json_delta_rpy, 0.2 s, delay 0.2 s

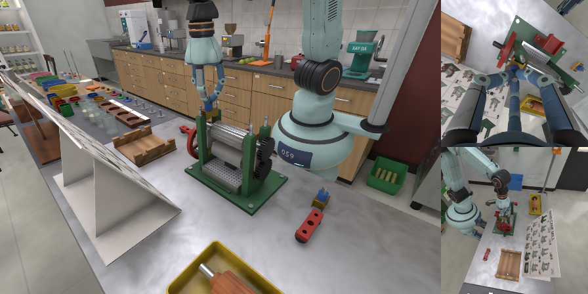R 372 -135 243, -5 0 -100, 1 100 0, 6, tips 0 -11 146, 10 5 147, -10 6 146. Base. Camera 751 278 424, -61 -59 -52, -69 72 -1

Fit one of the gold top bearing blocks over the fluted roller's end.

{"arm": {"position": {"x": 0.2, "y": -0.1, "z": -10.0}, "grip": 0.00}}
